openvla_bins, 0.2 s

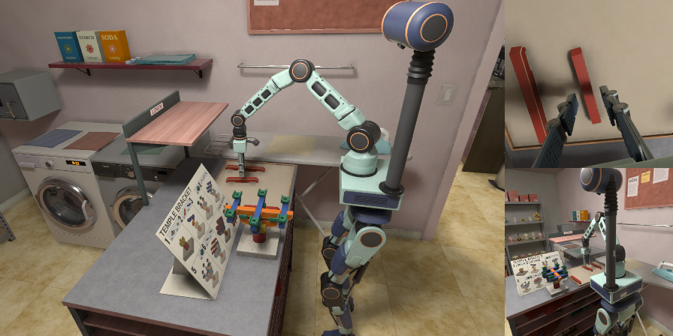R -53 13 1515, 3 87 50, -6 50 -86, 42. Base. Camera 844, -3 -87 -50

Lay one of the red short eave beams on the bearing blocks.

128 132 132 128 128 128 63 128 128 128
